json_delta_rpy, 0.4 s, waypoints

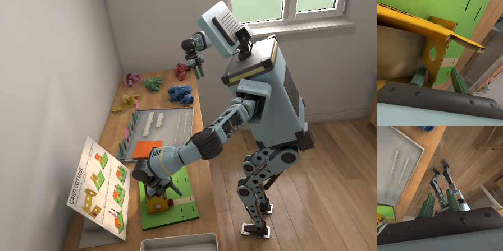R 423 -216 242, -34 16 -93, -45 -89 0, 30. L 325 611 47, -53 -14 -83, -70 -48 53, 55. Base. Camera -99 1396 1036, 30 -77 -57, -95 -30 -10

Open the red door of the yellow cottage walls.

{"right": {"position": {"x": -0.2, "y": 0.1, "z": 0.1}}, "left": {"position": {"x": 12.3, "y": 5.2, "z": -0.7}, "rotation": {"roll": 0.5, "pitch": -6.8, "yaw": -0.7}}, "base": {"forward": -0.1, "left": 0.1, "turn_left": 0.0}}
